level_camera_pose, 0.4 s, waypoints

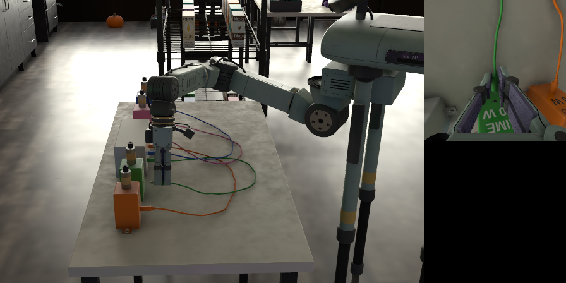R -134 740 1443, -2 98 -22, 5 -22 -97, 11. Base. Camera 793, 0 40 92, 100 0 0
R467685611498598478505478403011 B500500500

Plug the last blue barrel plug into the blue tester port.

R467685611499598478505478403000
